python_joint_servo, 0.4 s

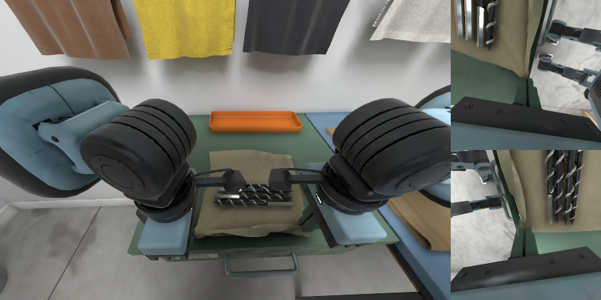R joints 132 45 -81 139 103 -96 2, 347 -159 843, 0 -1 -100, 100 6 0, 2. L joints 136 27 -85 132 107 -90 16, 327 69 847, -8 -1 -100, -100 -1 8, 2. Torso joints 249. Base. Head 0 45. Camera 242 0 1151, 71 0 -71, 0 -100 0
right.servo_j([2.304, 0.777, -1.407, 2.429, 1.789, -1.676, 0.040])
right.gripper.move(0.002)
left.servo_j([2.375, 0.463, -1.476, 2.296, 1.866, -1.569, 0.286])
left.gripper.move(0.002)
torso.move(0.249)
base.move(0.000, 0.000, 0.000)
head.move(-0.002, 0.785)

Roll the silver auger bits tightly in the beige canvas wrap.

right.servo_j([2.349, 0.767, -1.364, 2.379, 1.895, -1.717, 0.051])
right.gripper.move(0.004)
left.servo_j([2.405, 0.459, -1.444, 2.260, 1.899, -1.598, 0.262])
left.gripper.move(0.000)
head.move(-0.003, 0.783)
